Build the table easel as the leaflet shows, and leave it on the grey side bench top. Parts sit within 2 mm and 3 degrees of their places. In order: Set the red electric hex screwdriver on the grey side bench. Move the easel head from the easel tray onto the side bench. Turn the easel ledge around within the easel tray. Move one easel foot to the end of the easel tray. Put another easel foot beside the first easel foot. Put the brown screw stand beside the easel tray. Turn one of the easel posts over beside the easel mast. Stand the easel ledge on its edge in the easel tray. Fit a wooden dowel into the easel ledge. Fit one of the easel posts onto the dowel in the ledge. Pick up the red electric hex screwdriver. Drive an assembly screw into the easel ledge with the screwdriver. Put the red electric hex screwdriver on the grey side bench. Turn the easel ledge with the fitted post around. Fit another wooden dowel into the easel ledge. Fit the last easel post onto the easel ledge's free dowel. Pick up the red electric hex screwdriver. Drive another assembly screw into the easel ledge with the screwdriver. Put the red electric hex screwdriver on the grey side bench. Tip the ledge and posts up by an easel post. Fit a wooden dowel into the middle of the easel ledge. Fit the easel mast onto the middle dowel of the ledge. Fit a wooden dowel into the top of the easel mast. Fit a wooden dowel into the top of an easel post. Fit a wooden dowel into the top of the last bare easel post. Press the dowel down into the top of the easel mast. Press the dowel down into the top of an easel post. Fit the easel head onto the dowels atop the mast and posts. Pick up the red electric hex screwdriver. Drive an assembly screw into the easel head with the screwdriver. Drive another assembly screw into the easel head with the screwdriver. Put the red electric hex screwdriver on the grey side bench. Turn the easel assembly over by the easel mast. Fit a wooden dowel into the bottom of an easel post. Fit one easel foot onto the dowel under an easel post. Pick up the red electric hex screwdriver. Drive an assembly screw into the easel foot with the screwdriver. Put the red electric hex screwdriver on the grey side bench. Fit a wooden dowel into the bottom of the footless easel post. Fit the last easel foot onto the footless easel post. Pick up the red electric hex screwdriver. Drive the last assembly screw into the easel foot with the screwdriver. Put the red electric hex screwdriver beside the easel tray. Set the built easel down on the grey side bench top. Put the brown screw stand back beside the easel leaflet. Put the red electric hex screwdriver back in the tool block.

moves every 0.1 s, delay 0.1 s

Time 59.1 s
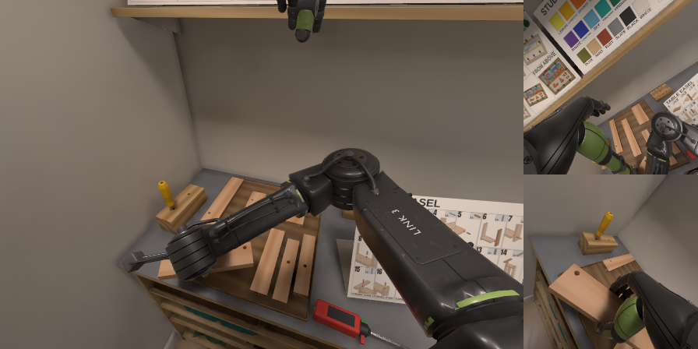C538 R463623321500600503480497598053t515510625i520578626m504578625r488578621l473574609e538559321 L513504325500600501474501404096t515512623i521394624m504394625r487393622l472396602e449493267 E487538

Rt503552482i500469491m500486497
R500498498
hold
hold
B500500499
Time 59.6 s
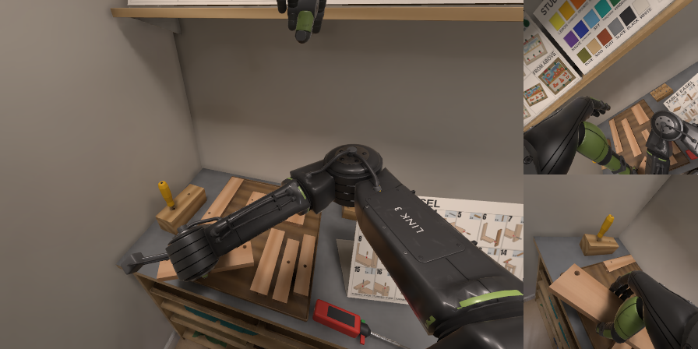C538 R463623320500600502479498598053t515510625i520578626m503578625r487578621l473574609e538558321 L512504325500600501474501403096t515512623i521394624m504394625r487393622l472396602e449493267 E487538

B500500493
B500500482
B500500468
Rt502552481 B501499456
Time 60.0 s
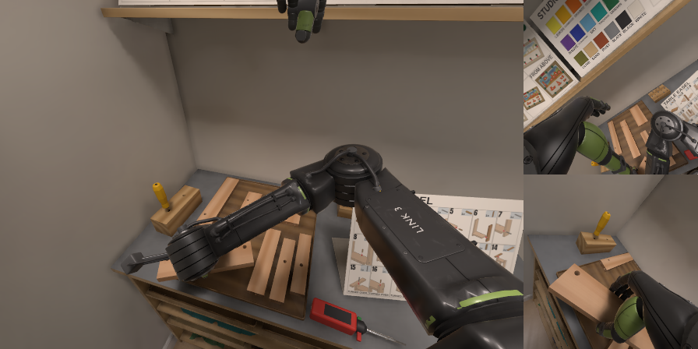C538 R463623320500600502479498598053t515510625i520578626m503578625r487578621l473574609e539558321 L512504325500600501474501403096t515512623i521394624m504394625r487393622l472396602e449493267 E487538

B501499445
B501499437
B501500430
B501500427
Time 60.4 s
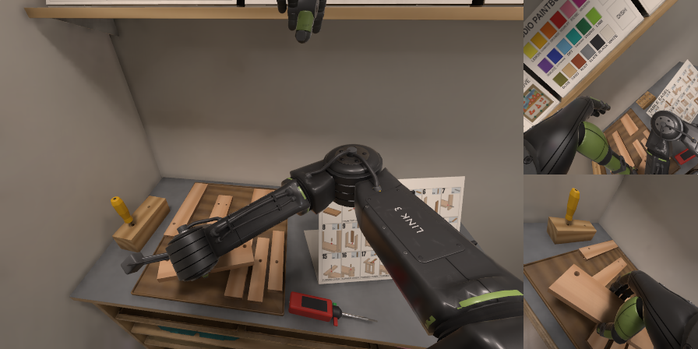C538 R463623320500600502479498598053t514510624i520578626m503578625r487578622l473574609e538558321 L512504325500600501474500403096t515512623i521394624m504394625r487393622l472396602e449493267 E487538

B500499425
B500499427
B501499430
B501499437
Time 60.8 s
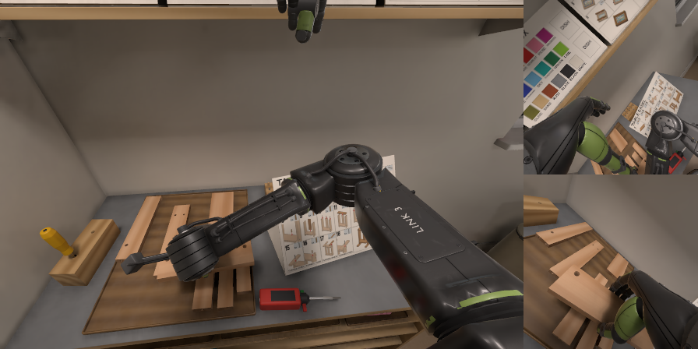C538 R463623320500600502479498598053t514510624i520578626m503578625r487578622l473574609e538558321 L513504324500600501474501404096t515512623i521394624m504394625r487393622l472396602e449493267 E487538

B501499444
B500500455
B500500467
B500500479
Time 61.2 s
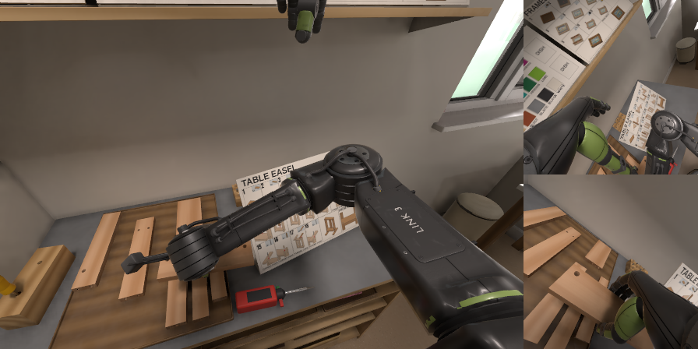C538 R463623320500600502479498598053t514510624i520578626m503578625r487578622l473574609e538558321 L513504324499600501474500403096t515512623i521394624m504394625r487393622l472396602e449493267 E487538

hold
hold
B500500500
Re503512500
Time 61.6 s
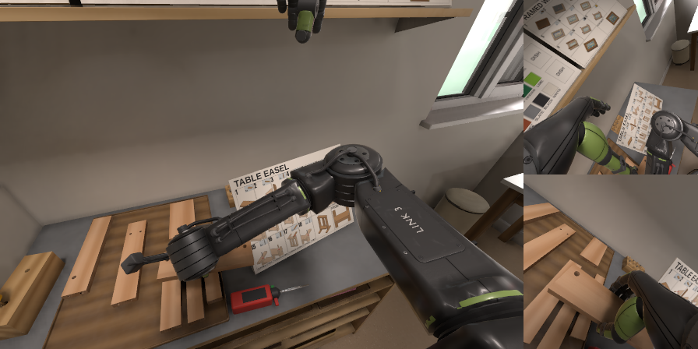C538 R463623320500600502479498598053t514510624i520578626m503578625r487578622l473574609e538558321 L512504325500600501474501403096t515512623i521394624m504394625r487393622l472396602e449493267 E487538

Re507531499
Re509542497
R501500499e506546493
Re504544490
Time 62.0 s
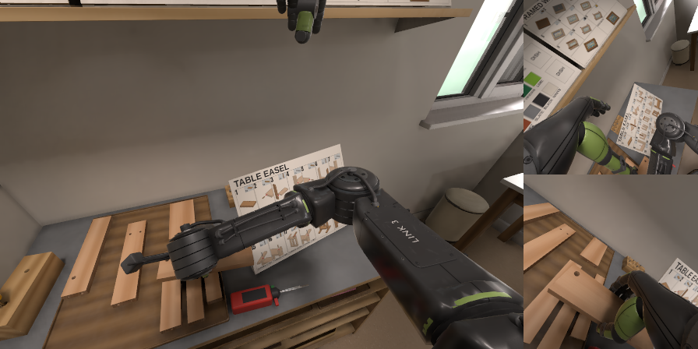C538 R463623320500600502479498598053t514510624i520578626m503578625r487578622l473574609e541574319 L512504325500600501474501403096t515512623i521394624m504394625r487393622l472396602e449493267 E487538

Re502541488
Re500540485
R500499498e497540482
R500499498e496538480
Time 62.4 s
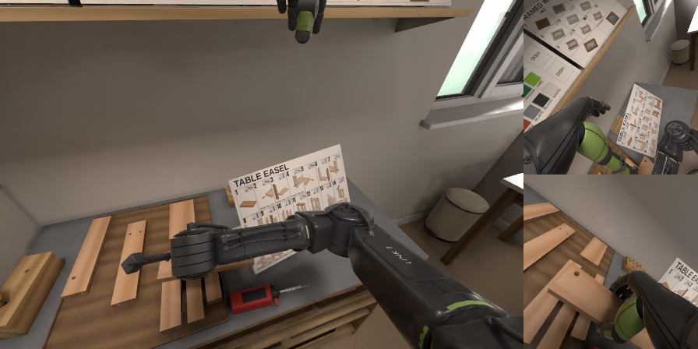C538 R463623320499600502479498598053t514510624i520578626m503578625r487578622l473574609e541592313 L513504325500600501474501403096t515512623i521394624m504394625r487393622l472396602e449493267 E487538

Re494536478
R500499498501500499500e492533477 L500499498
Re490531475
Re491525477
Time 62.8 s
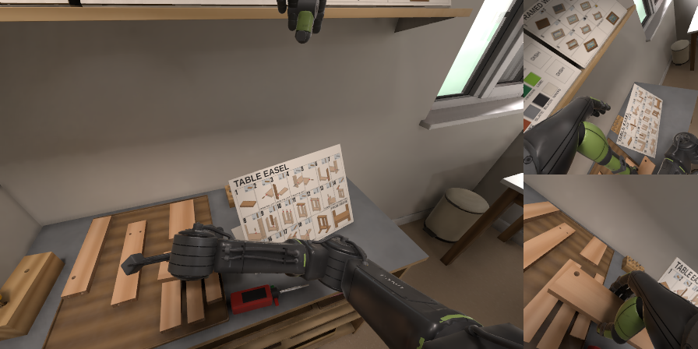C538 R463622320500600502479498598053t514510624i520578626m503578625r487578622l473574609e538607303 L513504325500600501474501403096t515512623i521394624m504394625r487393622l472396602e449493267 E487538

hold
hold
R500499500
hold
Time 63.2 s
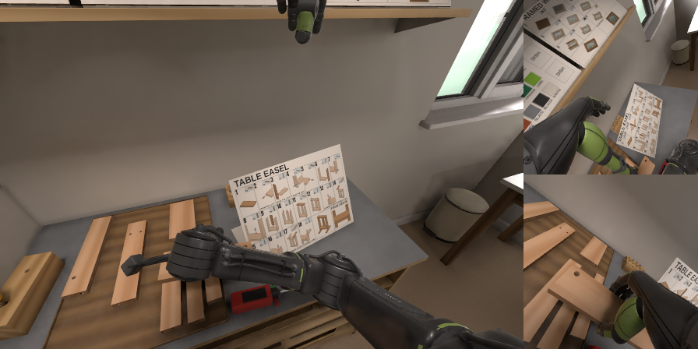C538 R463623320500600502479498598053t514510624i520578626m503578625r487578622l473574609e537610300 L513504325500600501474501403096t515512623i521394624m504394625r487393622l472396602e449494267 E487538

hold
R506499499
R516500500500499500500
R528502503500497500500e533500506
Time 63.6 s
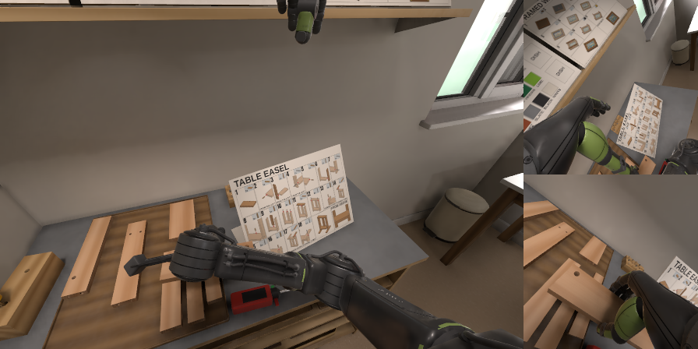C538 R466623321500600503479498598053t514510624i520578626m503578625r487578622l473574609e540611300 L512504325500600501474501403096t515512623i521394624m504394625r487393622l472396602e449494267 E487538

R539504505500496500500e547496508
R547505506499496500500e555497503
R551506505499496500500e559499495
R552507505500495500500e562497489
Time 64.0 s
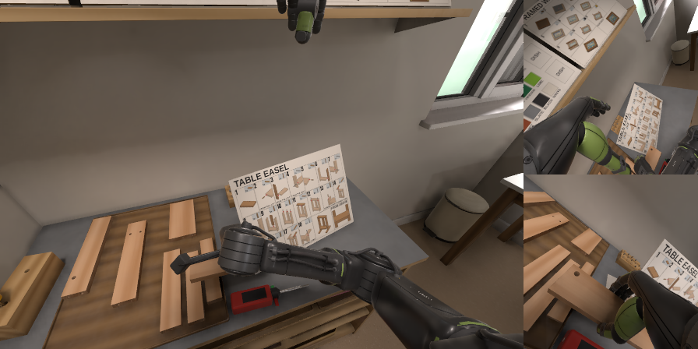C538 R485626323499600502472498596053t514510624i520578626m503578625r487578622l473574609e563610300 L513504325500600501474501403096t515512623i521394624m504394625r487393622l472396602e449493267 E487538

R552507506500495500500e564492485
R552508507500496500500
R552510508499496499500e561487474
R552511508499496499500e559482470
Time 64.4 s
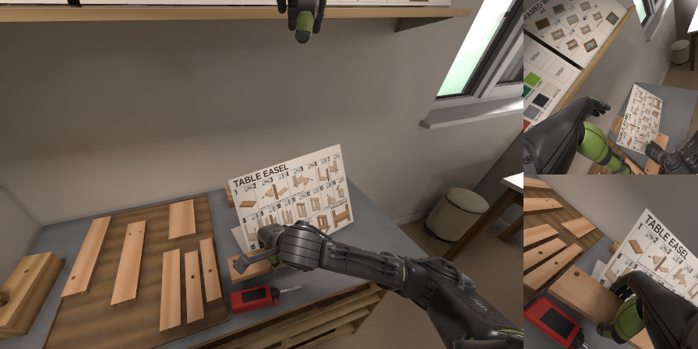C538 R508630326499600501466498594053t514510624i520578626m503578625r487578622l473574609e590605291 L512504325500600501474501403096t515512623i521394624m504394625r487393622l472396602e448493267 E487538

R551512508500496500500
R550515509500496500500
R550516509500496499500
R549517510500496499500
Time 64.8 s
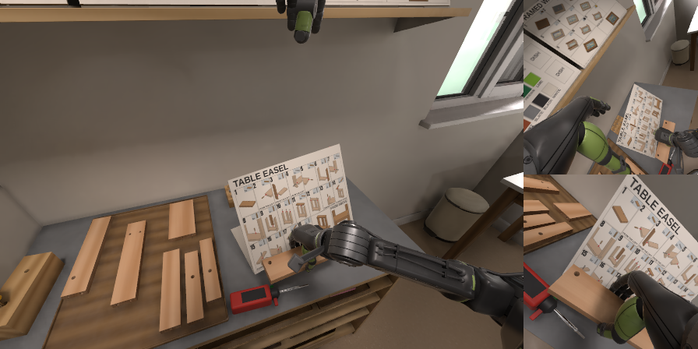C538 R531638331500600501460499592053t514510624i520578626m503579625r487579622l473574609e612592278 L512504325500600501474501403096t515512623i521394624m504394625r487393622l472396602e448493267 E487538

R548518510500496500500
R546517510500497500500
R543516509500497500500
R534516506500497500500
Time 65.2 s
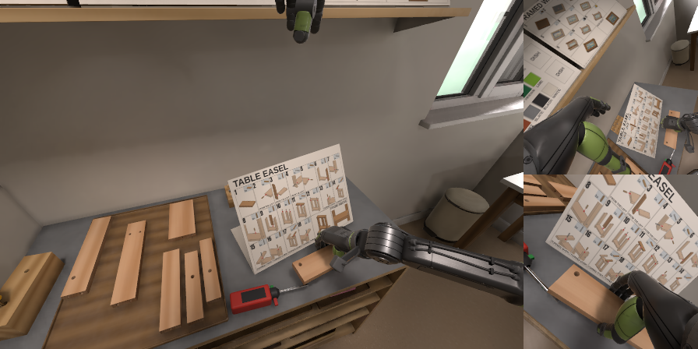C538 R551646335499600501455499589053t514510624i520578626m503579625r487579622l473574609e622578269 L512504325500600501474501403096t515512623i521394624m504394625r487393622l472396602e448494268 E487538

R522517503
R510516501
R503514500
R499510499
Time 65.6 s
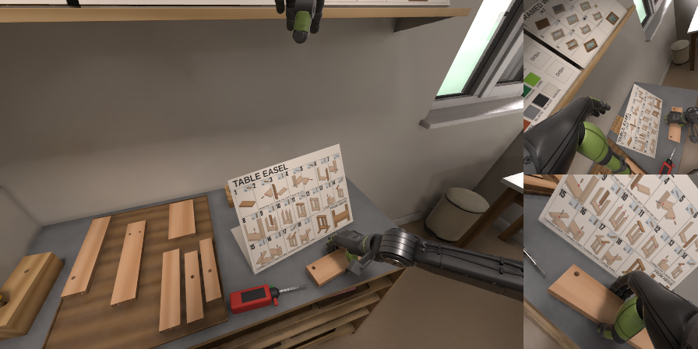C538 R557654337499600501454499589053t514510624i520578626m503579625r487579622l473574609e622577268 L512504325500600501474501403096t515512623i521394624m504394625r487393622l472396602e447494268 E487538

R499506499
R499503499
hold
hold
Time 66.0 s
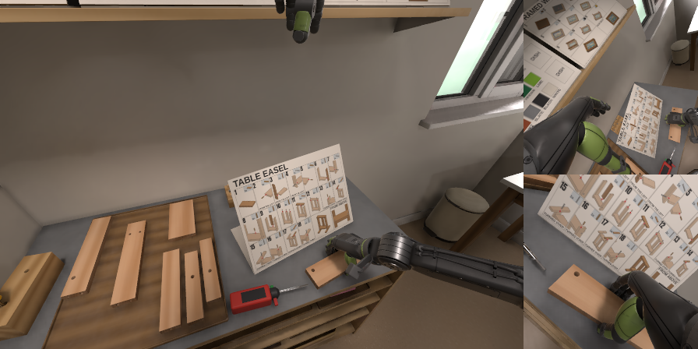C538 R557656337499600501454499589053t514510624i520578626m503578625r487579622l473574609e622578268 L512504325500600501474501403096t515512623i521394624m504394625r487393622l472396602e448494268 E487538

Rt503552482i501469491m501485496r499493499
Rt503550484i500470492m501486496
R499500498500499500500t500526496i500486497m501493498r500497500
Rt500500499i499500500m499500500r501500500
Rt500498500i499502500m500502500r501502500l500503500
Rt500496499i499504500m500504500r500504500l500505500
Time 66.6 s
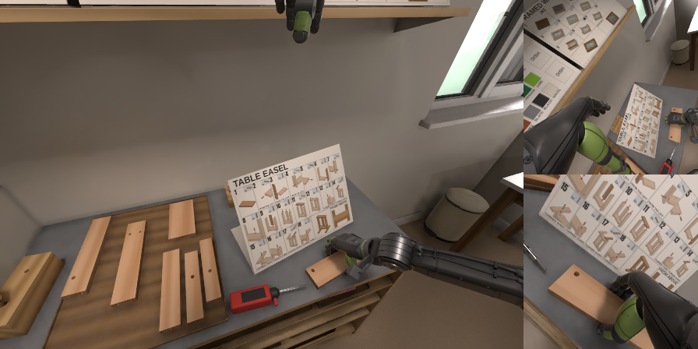C538 R557656337499600501453498588056t514507624i520579625m503579625r487579622l473574609e622578268 L512504325500600501474501403096t515512623i521394624m504394625r487393622l472396602e448494268 E487538

Rt501491499i500512500m500512500r500511500l500514500
Rt501493500i501515500m500510500r500509500l500514499
Rt501499501i501514499m500504500
Rt501504501i501508499r500501500
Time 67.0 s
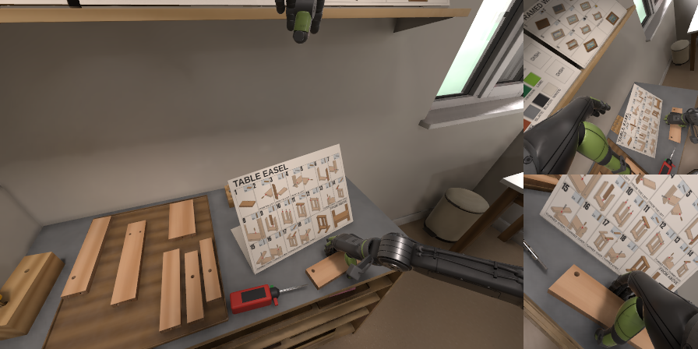C538 R557656337499600501453499588076t514499624i520592626m503590625r487589622l473589609e622578268 L512504325500600501474501403096t515512623i521394624m504394625r487393622l472396602e448494268 E487538

Ri501497500
Rt500510501i500494501m501497500l500501500
Rt501530498i499483501m501492500
Rt503546491i499476499m501487499
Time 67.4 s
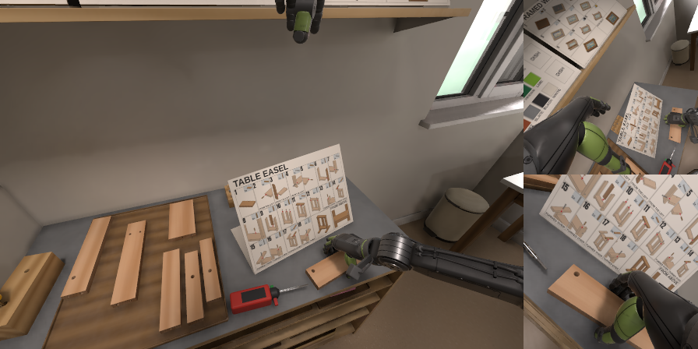C538 R557656337499600501453499588069t515505625i521591626m504587625r487590622l473591608e622578268 L512504325500600501474501403096t515512623i521394624m504394625r487393622l472396602e448494268 E487538

Rt500495499i500501499m500503500
Rt500487500i501504499m500504500
Rt500485499i501504499m500504500
Rt500489499i500502500m500502500
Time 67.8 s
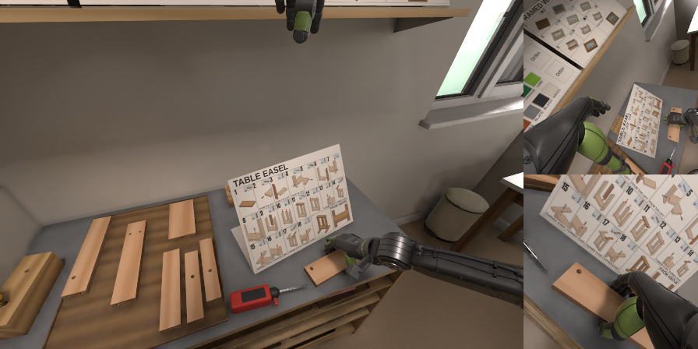C538 R557656337499600501453499588066t515508624i521588625m504588625r487590622l473591608e622578268 L512504325500600501474501403096t515512623i521394624m504394625r487393622l472396602e448494268 E487538

R500498499
R500491499t500502500
R499483500t500504501i500499500
R499480500t500504501
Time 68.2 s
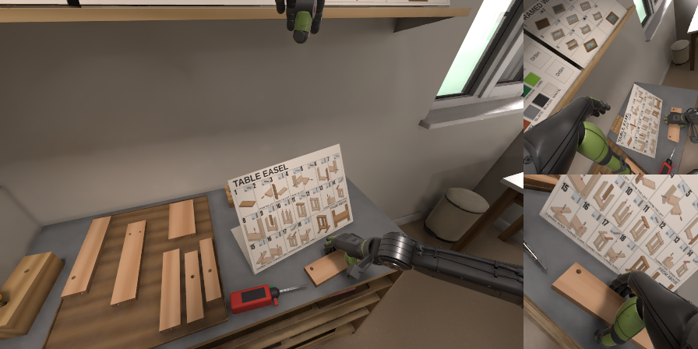C538 R557654337499600501453499588072t515502624i521589625m504589625r487590622l473591608e623576268 L512504325500600501474500403096t515512623i521394624m504394625r487393622l472396602e448494268 E487538

R499482500
R499488500m500499500
R499492499
hold
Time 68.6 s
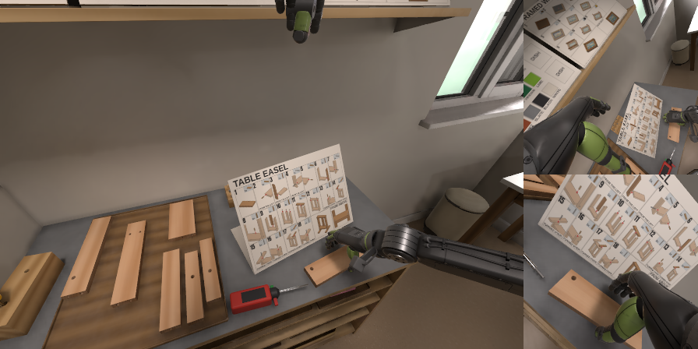C538 R557648337499600501453499588069t515505624i521589625m504589625r487590622l473591608e623573268 L512504325500600501474501403096t515512623i521394624m504394625r487393622l472396602e448494268 E487538

hold
hold
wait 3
R498499499
hold
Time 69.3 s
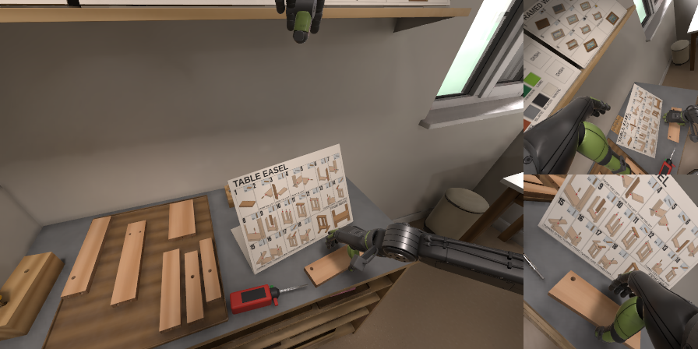C538 R557647337499600501453499588069t515505624i521589625m504589625r487590622l473591608e623573268 L512504325500600501474501403096t515512623i521394624m504394625r487393622l472396602e448494268 E487538

hold
hold
B500500497
B500500488
R500498499 B500500475
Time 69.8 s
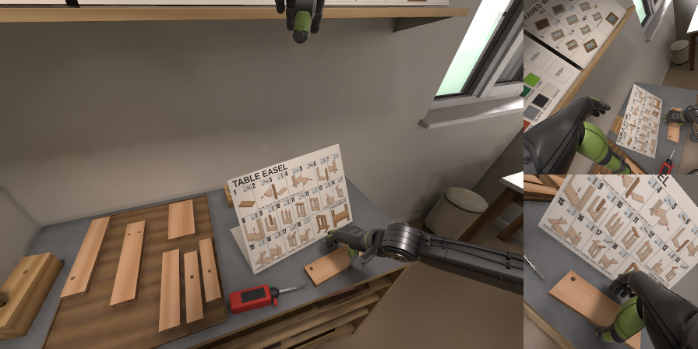C538 R557647337499600501453499588069t515505624i521589625m504589625r487590622l473591608e623574268 L512504325500600501474501403096t515512623i521394624m504394625r487393622l472396602e448494267 E487538

B500500462
B500500450
B499500441
B499500433
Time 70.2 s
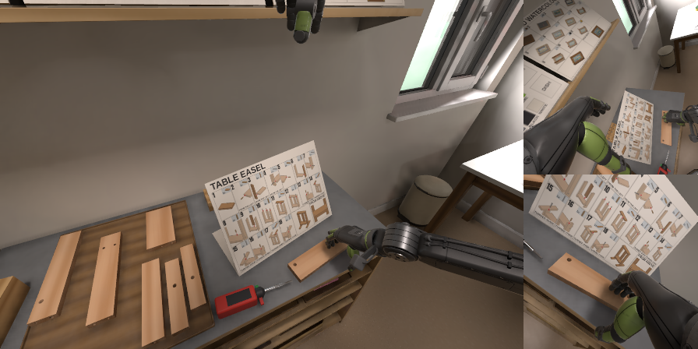C538 R557647337499600501453499588069t515505624i521589625m504589625r487590622l473591608e623573267 L512504325500600501474500403096t515512623i521394624m504394625r487393622l472396602e448493267 E487538

B500500428
B500500426
B499500426
B499501429
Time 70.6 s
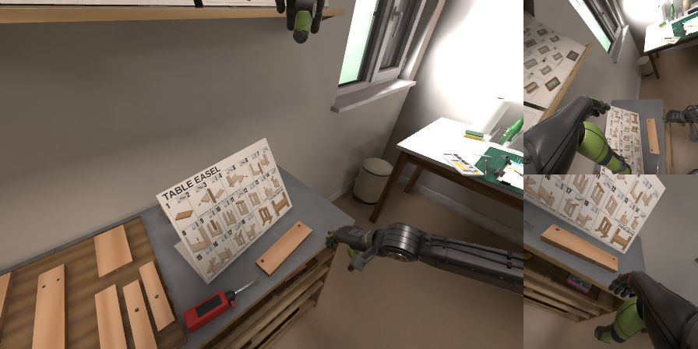C538 R557647337499600501453499588069t515505624i521589625m504589625r487590622l473591608e623573268 L512504325500600501474500404096t515512623i521394624m504394625r487393622l472396602e448494267 E487538

B500501433
B500500440
B500500450
B500500461
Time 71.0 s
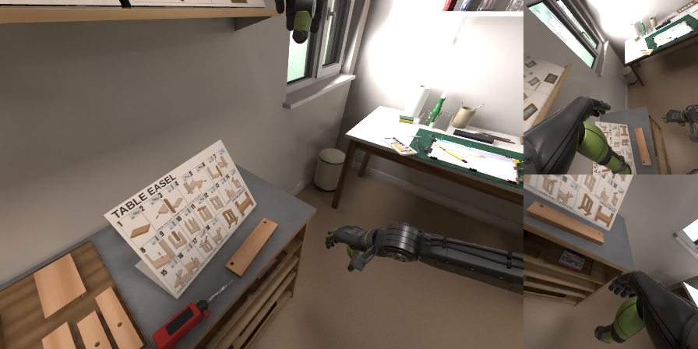C538 R557647337499600501453499588069t515505624i521589625m504589625r487590622l473591608e623573268 L512504325500600501474501403096t515512623i521394624m504394625r487393622l472396602e447494268 E487538

B500500473
B499500486
hold
hold
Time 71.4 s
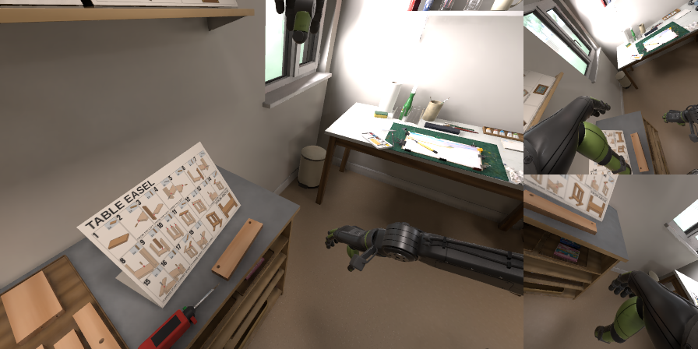C538 R557647337499600501453499588069t515505624i521589625m504589625r487590622l473591608e623573268 L512504325499600501474500403096t515512623i521394624m504394625r487393622l472396602e447494268 E487538

hold
hold
hold
hold
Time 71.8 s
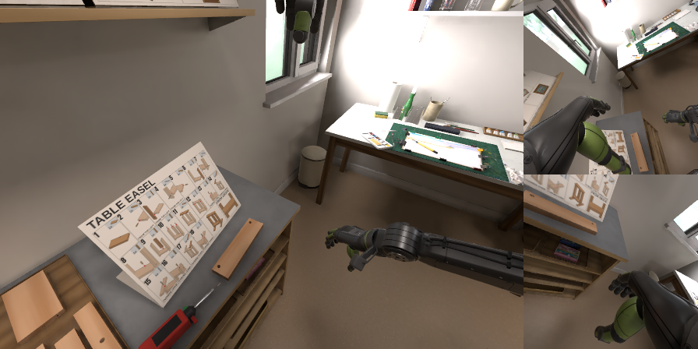C538 R557647337499600501453499588069t515505624i521589625m504589625r487590622l473591608e623573268 L512504325500600501474500403096t515512623i521394624m504394625r487393622l472396602e448494268 E487538

hold
hold
L497500498
L490504496
L482510493500501500500
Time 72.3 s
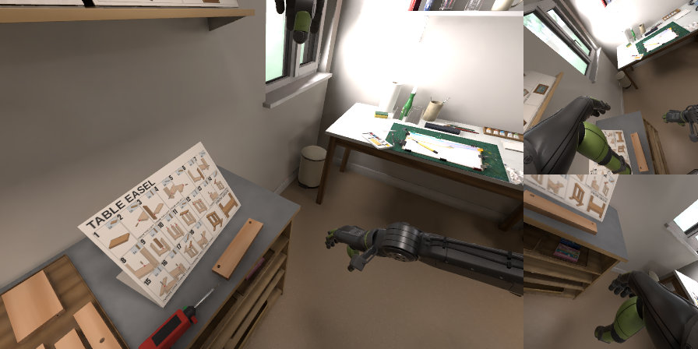C538 R557647337499600501453499588069t515505624i521589625m504589625r487590622l473591608e623573268 L511504325499600501474501403096t515512623i521394624m504394625r487393622l472396602e445493268 E487538

L471515490500502500500
L463520488500502500500
L458524486500503499500e448508495
L456527486500503499500e447511493
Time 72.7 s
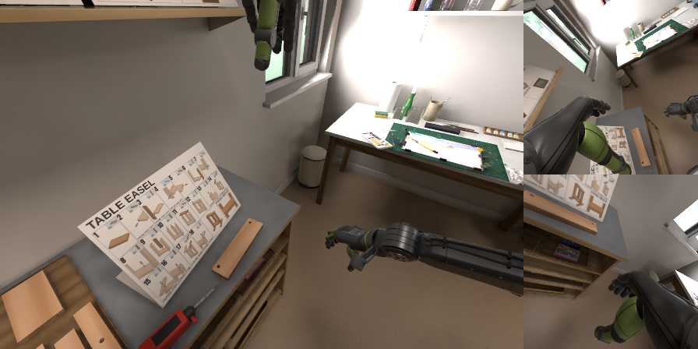C538 R557647337499600501453499588069t515505624i521589625m504589625r487590622l473591608e623573268 L498512321500600501471501404096t515512623i521394624m504394625r487393622l472396602e424496267 E487538

L456528486500503500500e450515493
L456529487499503500500e452519491
L456530488499503501500
L456530488500503501500
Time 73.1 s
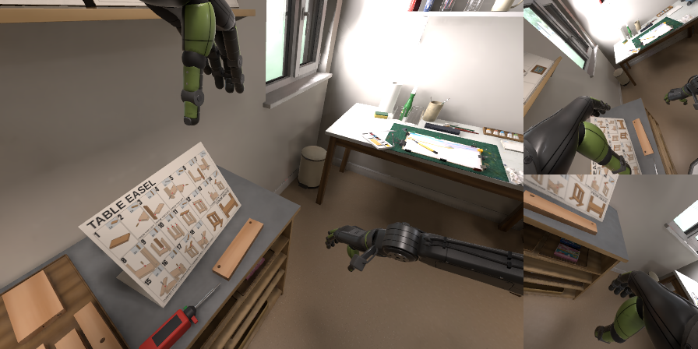C538 R557647337499600501453499588069t515505624i521589625m504589625r487590622l473591608e624573268 L479526316500600501467501406096t515512623i521394624m504394625r487393622l472396602e402504263 E487538

L457530489500503500500
L457531489500503500500
L456532489499503500500e463529478
L456532490499503500500
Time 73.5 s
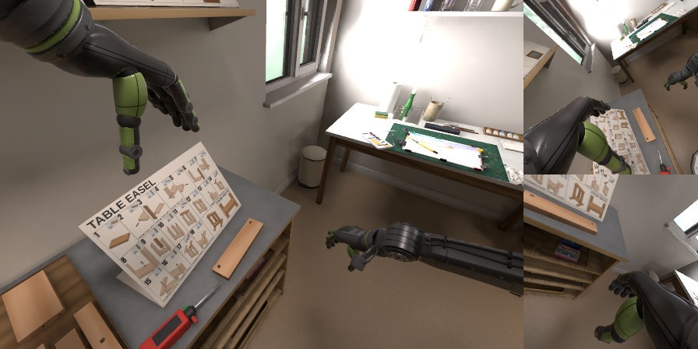C538 R557647337499600501453499588069t515505624i521589625m504589625r487590622l473591608e624573268 L461540312500600501462501407096t515512623i521394624m504394625r487393622l472396602e384517255 E487538

L457532490500503500500
L457531490500503501500
L456531490500503501500
L457532490500503500500
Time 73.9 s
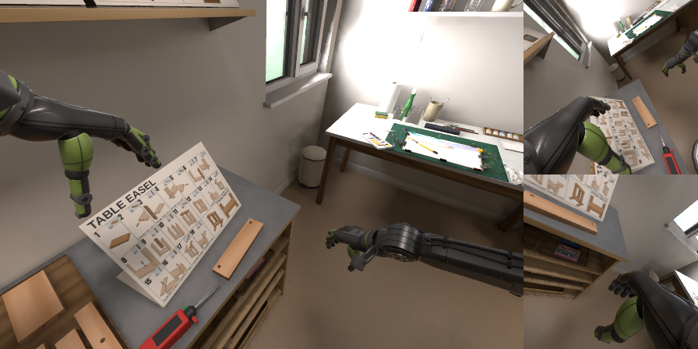C538 R557647337499600501453499588069t515505624i521589625m504589625r487590622l473591608e624573268 L442554308500600501458500409096t515512623i521394624m504394625r487393622l472396602e371532242 E487538

L457532489500503500500
L457532489
L457532490499503500500
L457532490499503500500
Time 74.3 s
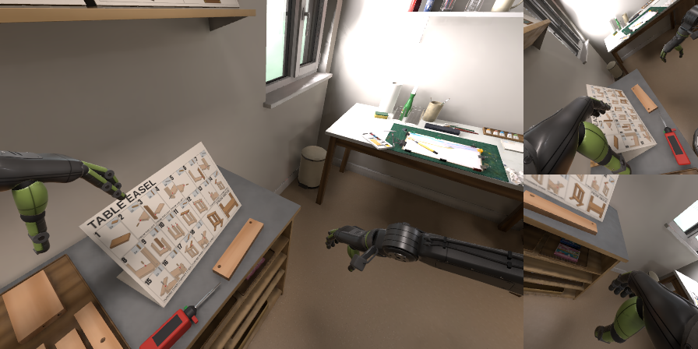C538 R558647337499600501453499588069t515505624i521589625m504589625r487590622l473591608e624573268 L423569304500600501455501411096t515512623i521394624m504394625r487393622l472396602e365546226 E487538

L457532490500503501500
L458532490500503501500
L459533490500503500500
L459534491500503500500
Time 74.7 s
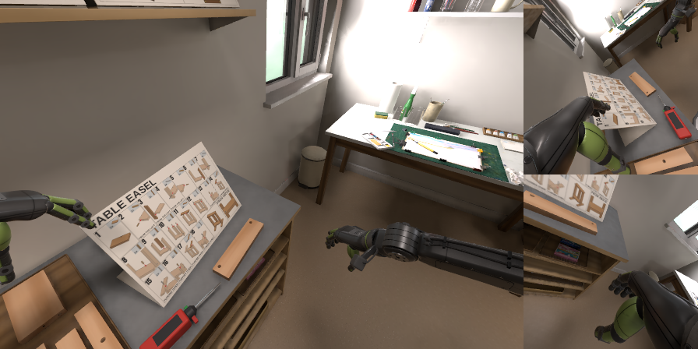C538 R558647337499600501453499588069t515505624i521589625m504589625r487590622l473591608e624573268 L405583301500600500450500413096t515512623i521394624m504394625r487393622l472396602e365554212 E487538

L461536491500503501500
L463538492500503501500
L465540493500503500500
L467543494500503500500
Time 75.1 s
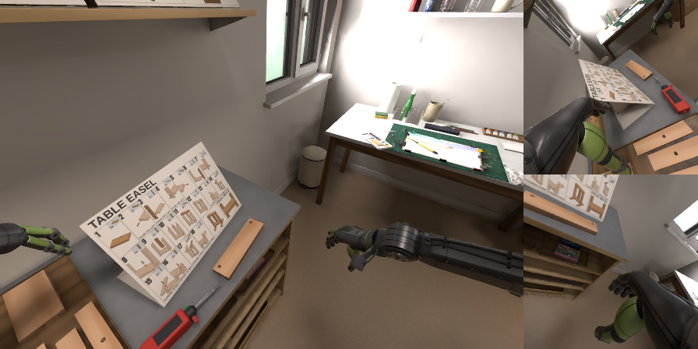C538 R558647337499600501453499588069t515505624i521589625m504589625r487590622l473591608e624573268 L388600298500600500446500416096t515512623i521394624m504394625r487393622l472396602e366557204 E487538

L470544494500502501500
L473545495500502501500
L475547496500503501500
L477546497
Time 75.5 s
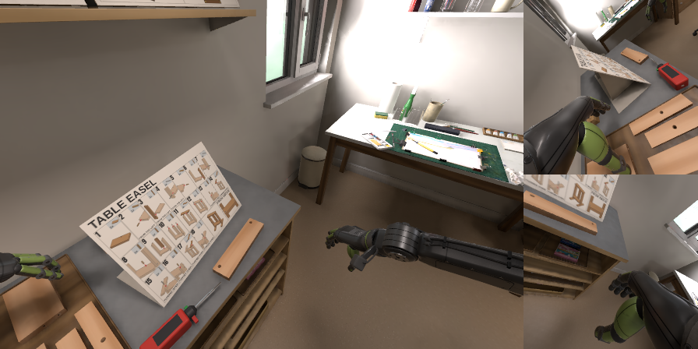C538 R558647337499600501453499588069t515505624i521589625m504589625r487590622l473591608e624573268 L375620296500600500443500418096t515512623i521394624m504394625r487393622l472396602e365558206 E487538

L480541497501502500500
L483534497501502500500
L487526498
L492518499500501501500
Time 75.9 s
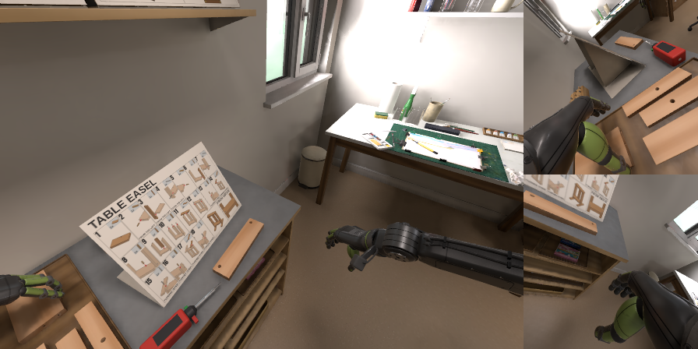C538 R558647337499600501453499588069t515505624i521589625m504589625r487590622l473591608e624573268 L366638295501600500441500419096t515512623i521394624m504394625r487393622l472396602e365559212 E487538

L495511499
Re500500501 L498505499e499498506
L499501498
L500498500
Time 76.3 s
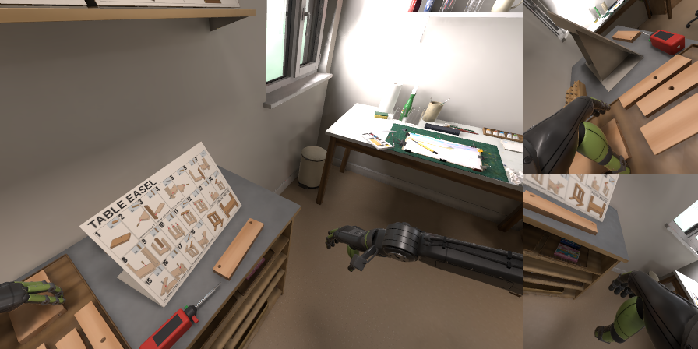C538 R558647337499600501453499588069t515505624i521589625m504589625r487590622l473591608e624573268 L364642295500600500440500420096t515512623i521394624m504394625r487393622l472396602e364559214 E487538

hold
hold
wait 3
L502499500
hold
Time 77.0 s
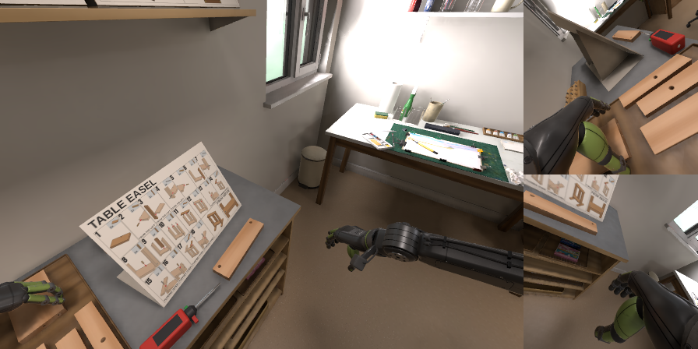C538 R558647337499600501453499588069t515505624i521589625m504589625r487590622l473591608e624573268 L364642295500600500440500420096t515512623i521394624m504394625r487393622l472396602e364559214 E487538

L502499500
hold
hold
L493502506r500502500l500501501
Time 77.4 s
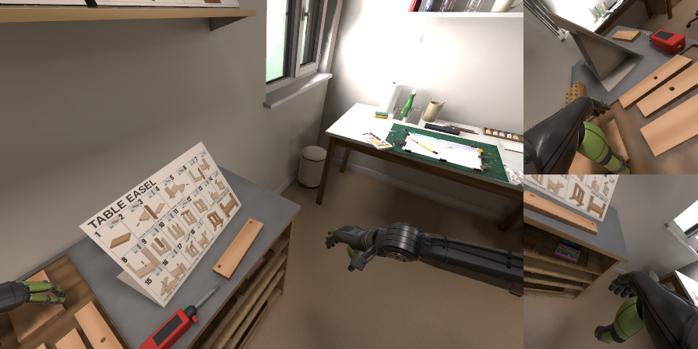C538 R558647337499600501453499588069t515505624i521589625m504589625r487590622l473591608e624573268 L364642295500600500440500420096t515512623i521394624m504394625r487393622l472396602e364559214 E487538

L484505513500501499500t500492502i500504501m500502500
L477509518t500498500i500501500m500501500r500501500
L473511522t500501500m500501500
L475512521501500500500
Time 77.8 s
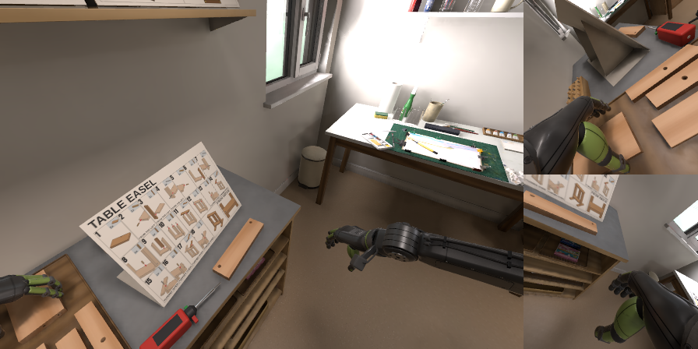C538 R558647337499600501453499588069t515505624i521589625m504589625r487590622l473591608e624573268 L355646303501600500440501420096t515509624i521396624m504395625r488395622l472397603e365562227 E487538

L479513517e506521528
L488515510501500500500e506522519
L496517502e505517510
L500512499e502511505
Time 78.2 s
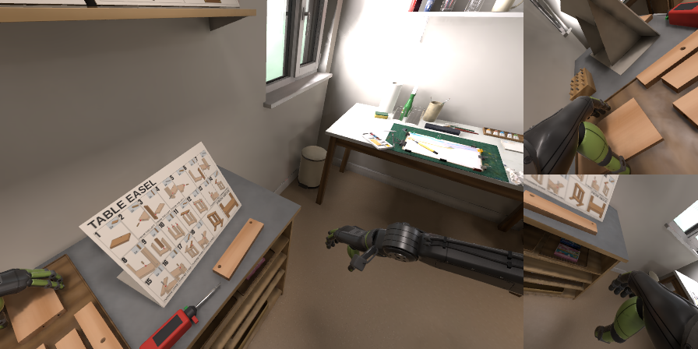C538 R558647337499600501453499588069t515505624i521589625m504589625r487590622l473591608e624573268 L349653308502600501439502420096t515511623i521395624m504395625r488395622l472397603e367570236 E487538

L500507498e501507502
Le500505501
L501502499
hold
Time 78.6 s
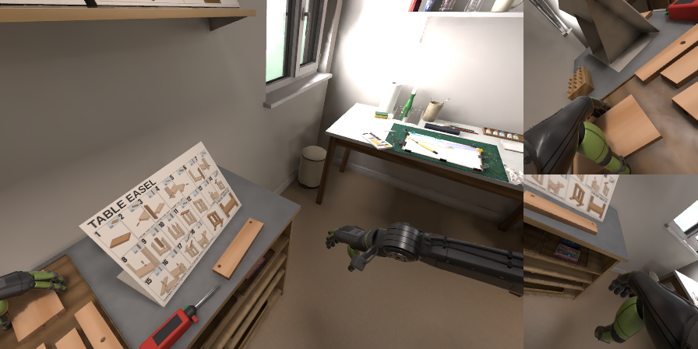C538 R557647337499600501453499588069t515505624i521589625m504589625r487590622l473591608e624573268 L349654308502600502440503420096t515511623i521395624m504395625r488395622l472397603e367572237 E487538

hold
Lt500492501i500507501m500506500r500505500l500502501
Li500509501
Lt500492501r500505500
Lt500499501i500506500m500507501r500505500
